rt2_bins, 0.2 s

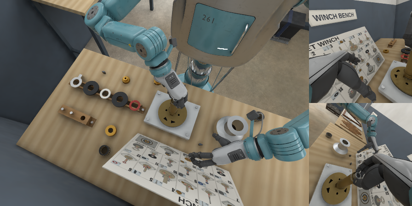R 424 -54 203, 2 2 -100, 50 87 3, 16, tips 15 31 124, 24 64 126, 6 61 125. L 533 99 156, -15 -48 -86, -87 48 -11, 96, tips 15 12 123, 21 -106 124, 4 -106 125. Base. Camera 643 -20 725, -32 -17 -93, -39 92 -4

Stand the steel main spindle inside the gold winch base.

0 128 128 128 128 128 128 197 128 125 128 128 131 128 128 132 128 128 128 128 128 128 128 0 128 128 128 128 128 128 128 128 128 128 128 128
